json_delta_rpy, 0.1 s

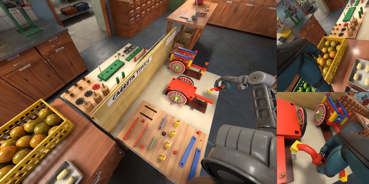R 89 -768 1021, -1 -1 -100, 86 -51 0, 18, tips 15 30 124, 23 64 125, 6 63 125, -10 42 56. L 420 401 1341, 0 0 -100, -88 47 0, 96, tips 15 12 123, 21 -106 124, 4 -106 125, -13 -107 122. Base. Head -48 55. Camera 209 -53 1602, 39 -43 -81, -74 -67 0

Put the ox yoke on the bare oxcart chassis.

{"right": {"position": {"x": -2.5, "y": 13.6, "z": 1.5}, "rotation": {"roll": 0.1, "pitch": 0.0, "yaw": 6.7}, "grip": 0.04}}
